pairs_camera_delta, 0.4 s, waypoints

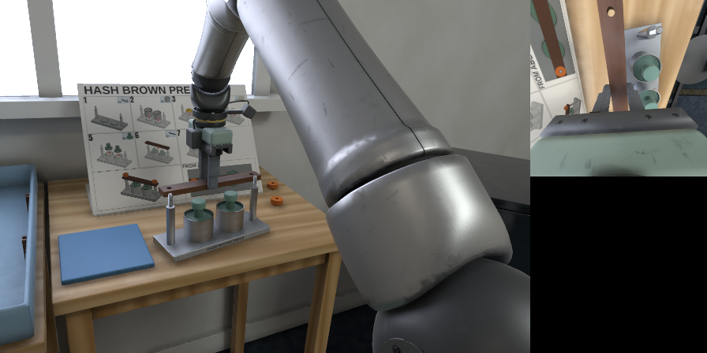R -121 7 841, -7 93 36, 56 34 -76, 29. Base. Camera 421, 8 -93 -36

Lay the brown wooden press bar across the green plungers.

position x=+15 y=-21 z=-73 rotation rx=-0.2 ry=-4.1 rz=-1.6 grip=-10
